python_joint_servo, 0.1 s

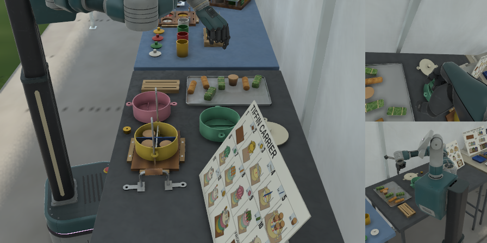R joints 91 52 -94 105 53 -95 111, 582 -252 242, 8 5 -100, 54 -84 0, 27, tips 15 18 124, 15 76 125, 6 44 74, -10 41 66, -22 39 60. Torso joints 773. Base. Camera 132 -1556 867, 19 79 -58, 97 -24 -1
arm.servo_j([1.583, 0.908, -1.638, 1.832, 0.922, -1.665, 1.945])
arm.gripper.move(0.027)
arm.move_thumb(0.015, 0.018, 0.124)
arm.move_index(0.015, 0.076, 0.125)
arm.move_middle(0.006, 0.044, 0.074)
arm.move_ring(-0.010, 0.041, 0.066)
arm.move_little(-0.022, 0.039, 0.060)
torso.move(0.773)
base.move(0.000, 0.000, 0.000)

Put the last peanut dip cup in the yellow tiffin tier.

arm.servo_j([1.573, 0.766, -1.645, 1.684, 0.908, -1.632, 1.964])
arm.move_ring(-0.010, 0.040, 0.066)
arm.move_little(-0.021, 0.039, 0.059)
